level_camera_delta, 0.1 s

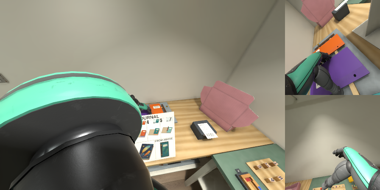R 546 -26 -248, 34 60 73, 94 -24 -24, 96, tips 15 -12 123, 21 106 124, 4 106 125, -13 107 122, -28 104 102. L 8 669 565, 1 100 1, -98 1 -20, 96, tips 16 15 122, 21 -106 124, 4 -105 125, -13 -105 121, -28 -98 106. Base. Head 58 38. Camera 694, 0 62 79, 100 0 0

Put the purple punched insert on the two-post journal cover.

R500500500 L499501500500500500498t499496501i500498500m500497500r500501501l500496498 B500500500 E499500
